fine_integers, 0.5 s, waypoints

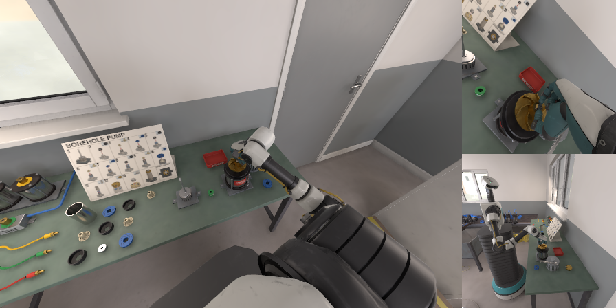R 442 -360 172, 0 1 -100, 100 3 0, 6, tips 16 32 104, 18 62 107, 7 43 69, -9 40 61, -21 39 56. Base. Head -35 45. Camera 61 -52 716, 57 -40 -71, -57 -82 0
44152,-35991,17155,-21866,-22479,-129,557,1615,3231,10425,1803,6243,10677,670,4333,6875,-939,3993,6109,-2133,3934,5553,0,0,0,-6110,7855

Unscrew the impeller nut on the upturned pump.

43933,-35798,17157,-30087,-8902,-114,146,1715,3515,10640,1803,5886,10778,570,4328,7423,-1038,3990,6633,-2140,3934,5974,-10,6,-6,-6113,7853
